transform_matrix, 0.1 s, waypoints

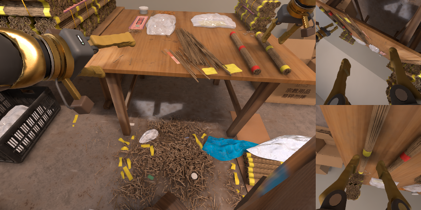R 328 -782 57, 29 -33 -90, 76 66 0, 45. L 458 -186 123, 31 -86 -40, 49 51 -71, 100. Head -40 44. Camera 146 -53 296, 54 -46 -70, -64 -77 1
right matrix: -0.587 0.756 0.291 0.328 0.679 0.655 -0.331 -0.782 -0.441 0.003 -0.898 0.057; gripper: 0.045
left matrix: -0.812 0.492 0.314 0.458 -0.026 0.506 -0.862 -0.186 -0.583 -0.709 -0.398 0.123; gripper: 0.100
head: -0.698 0.765

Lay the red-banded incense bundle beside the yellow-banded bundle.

right matrix: -0.586 0.758 0.288 0.349 0.677 0.653 -0.341 -0.744 -0.446 -0.004 -0.895 0.066
left matrix: -0.807 0.503 0.309 0.459 -0.021 0.499 -0.867 -0.186 -0.590 -0.706 -0.392 0.123
head: -0.703 0.765
